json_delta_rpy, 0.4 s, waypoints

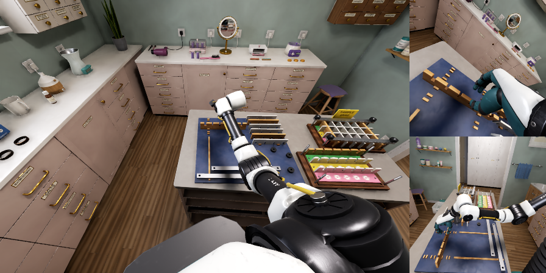R 602 -431 107, 4 -2 -100, 91 -41 4, 25, tips 15 27 125, 23 67 126, 6 67 125, -10 40 66, -21 39 60. Base. Head -26 48. Camera 65 -38 674, 60 -29 -75, -44 -90 0

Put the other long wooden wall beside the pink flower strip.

{"arm": {"position": {"x": 3.8, "y": 9.1, "z": -20.7}, "rotation": {"roll": -0.2, "pitch": 0.1, "yaw": -2.2}, "thumb": {"thumb_x": 0.1, "thumb_y": -0.1, "thumb_z": 0.0}, "index": {"index_x": -0.1, "index_y": -0.2, "index_z": 0.0}, "middle": {"middle_x": -1.0, "middle_y": -0.7, "middle_z": 0.0}, "ring": {"ring_x": 0.0, "ring_y": 0.2, "ring_z": 0.0}, "little": {"little_x": 0.6, "little_y": -0.1, "little_z": -1.3}}, "base": {"forward": -0.2, "left": -0.2, "turn_left": 0.0}}
